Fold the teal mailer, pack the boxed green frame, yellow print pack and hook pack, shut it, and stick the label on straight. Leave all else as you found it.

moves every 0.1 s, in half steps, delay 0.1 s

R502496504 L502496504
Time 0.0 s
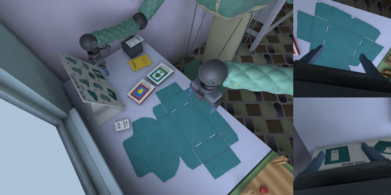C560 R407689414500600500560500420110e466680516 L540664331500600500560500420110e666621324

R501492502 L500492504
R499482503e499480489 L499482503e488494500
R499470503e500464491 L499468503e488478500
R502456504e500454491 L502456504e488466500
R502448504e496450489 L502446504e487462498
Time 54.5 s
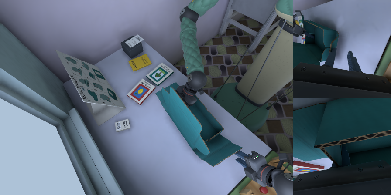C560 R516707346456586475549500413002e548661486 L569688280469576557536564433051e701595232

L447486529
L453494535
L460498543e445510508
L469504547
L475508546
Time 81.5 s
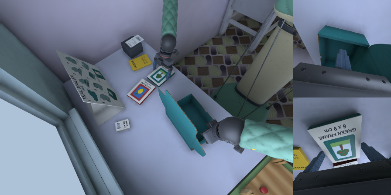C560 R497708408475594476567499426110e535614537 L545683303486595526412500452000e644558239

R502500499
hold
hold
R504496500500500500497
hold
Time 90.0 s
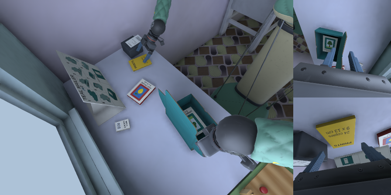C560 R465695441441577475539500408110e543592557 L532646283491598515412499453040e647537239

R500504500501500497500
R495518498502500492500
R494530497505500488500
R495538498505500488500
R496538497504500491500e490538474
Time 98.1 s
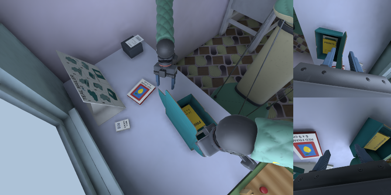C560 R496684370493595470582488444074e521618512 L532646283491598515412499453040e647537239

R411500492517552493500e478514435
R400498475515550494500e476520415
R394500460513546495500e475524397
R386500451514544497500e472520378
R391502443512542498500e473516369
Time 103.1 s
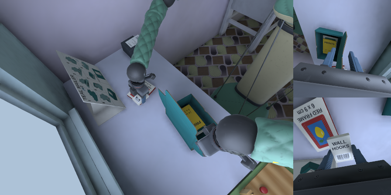C560 R470692363492599492574501432054e514621487 L532646283491598515412499453040e647537239

R588476568501454497500
R587478541500454500500
R589482522500452500500
R590486494502454499500
R590488469502454499500e491506471
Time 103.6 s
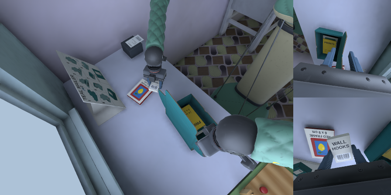C560 R493687372496599490596501470054e516616502 L533646283491598515412499453040e647537239

R587490443499454498500e488514445
R590492423499454498500e489526422
R591494409502456499500e488532404
R590494402500456500500e490532391
R590494398500454500500e494528385
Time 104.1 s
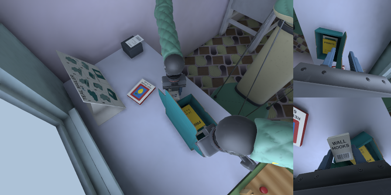C560 R518686351502599489599500513054e513622483 L532646283491598515412499453040e647537239

R584494399500456500500e496524381
R569502401500460500500e500522384
R554510407500464500500e505518388
R529536429500476500500
R507560459
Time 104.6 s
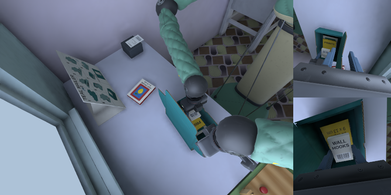C560 R534690326505600491588500547054e514627456 L532646283491598515412499453040e647537239

R499560485
R499542498498500501500
R499526503
R501514502498500501513
R501504502
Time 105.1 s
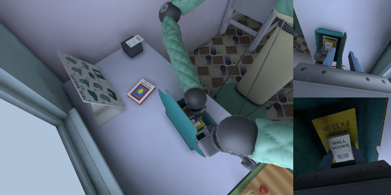C560 R534701323505599491588500547054e517632453 L533646283491598515412499453040e647537239

R499500503500500500500
hold
hold
hold
hold
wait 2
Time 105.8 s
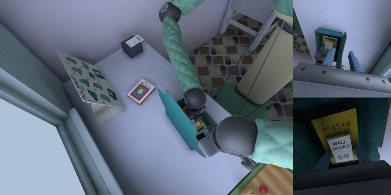C560 R533701323505599491588500547067e517632453 L533646283491598515412499453040e647537239

hold
R501486502
R500470504
R495446516
R489424529
R477412540
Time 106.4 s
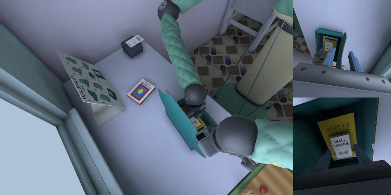C560 R531688328505599491588500547067e514628457 L533646283491598515412499453040e647537239

R464406547
R456410552e472448540
R449416553500500500473
R447416552
R446418550
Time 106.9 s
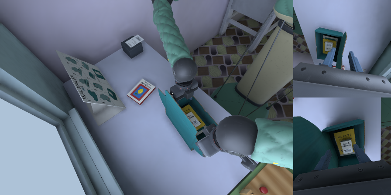C560 R519667340505599490588501547058e507614472 L532646283491598515412499453040e647537239

R444416547501500497500
R443420541500500496500 L502498499
R433434519496500493500 L495506498502500495500
R429454496494500489500 L489516497504498491500
R445498487495500491500 L492532498503498494500
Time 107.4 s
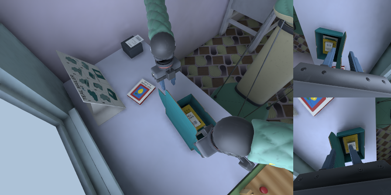C560 R501648347510599488588497547040e504604480 L531648283494598517412503453040e644539240

R471538489 L499544498e469540510
R493552495 L505546502e477534508
R504542498498500501490 L508538502500500500490e479536507
R507526501 L507524501e479532507
R505514502500500500486 L504512500500500500481e483522507
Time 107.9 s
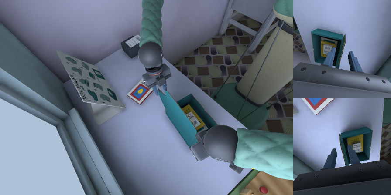C560 R497659346513598486588495548030e506608480 L531659283496598517412505453030e641545241

L503504501
R502500499501500502480 L503502501500500500480
hold
hold
R504498500
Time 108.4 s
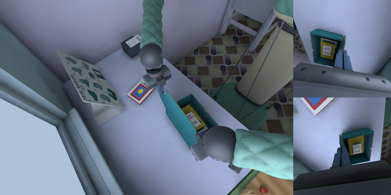C560 R496660346512598487588496548002e506608479 L531660283496598517412504453002e641545241

hold
R504498500500500500500
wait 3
R509498500500514500500 L509496500500486500500
R513498499500530500500 L514496501500470500500
R522498502501546502500 L517496506498454501500e495494503
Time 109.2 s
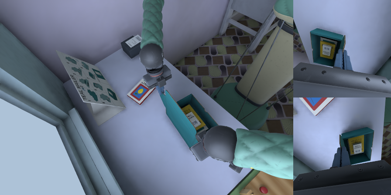C560 R498660346510598486593496537002e506609480 L532660283494598516418504443002e642544241

R525498504501562502500 L520496512498440501500e494478506
R530498504501570502500 L520496519498430501500
R530498501500574504500e507520492 L520498523496426502500
R530498500500572504500 L516498525497428504500
R530500497497572504500 L514498526497428504500e495526498
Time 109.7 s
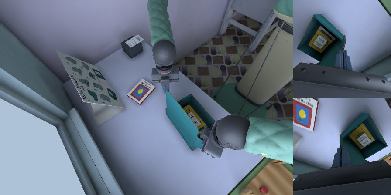C560 R504660347497599483598499481002e509613482 L536660287484599507462501408002e642534242

R531500494496572505500 L513500527498428505500e510562485
R531500490497574506500 L513502527499428507500e499550494
R529502486494570506500 L509502525500432509500
R526502490492566507500 L507502526500434512500
R529504495488554511500 L510504526498444517500
